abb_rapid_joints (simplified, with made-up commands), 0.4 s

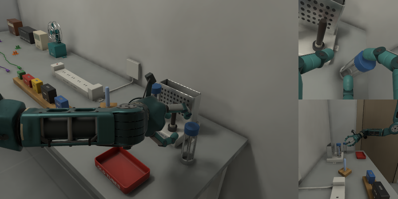R joints -3 -5 95 67 -76 29, 472 181 970, 71 47 -52, 53 -85 -4, 54, tips 0 -35 152, 31 18 152, -31 18 153. Torso joints 832. Base. Camera 355 -341 1352, 7 86 -51, 100 -6 4
MoveAbsJ [-2.7,-5.2,94.9,67.4,-75.6,28.6], v10, fine, tool0;
g_MoveTo 54.0;
Set_thumb [0.0,-35.0,152.4];
Set_index [30.9,17.8,152.0];
Set_middle [-30.5,17.6,152.5];
Set_torso [832.5];
Set_base [0.0,0.0,0.0];

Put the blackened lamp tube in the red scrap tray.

MoveAbsJ [-12.8,-6.9,79.4,83.4,-61.8,-0.3], v200, fine, tool0;
Set_index [30.7,18.3,152.0];
Set_middle [-30.6,17.4,152.6];
Set_base [0.2,0.0,0.0];
